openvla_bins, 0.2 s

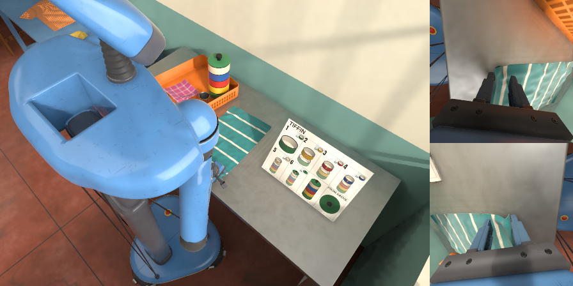R 32 158 1445, 33 23 91, -61 80 2, 40. L -137 30 1536, 32 22 92, 60 -80 -1, 33. Base. Camera 1298, -1 -58 -81

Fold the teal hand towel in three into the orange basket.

128 128 128 128 128 128 109 128 128 128 128 128 128 108 128 128 128
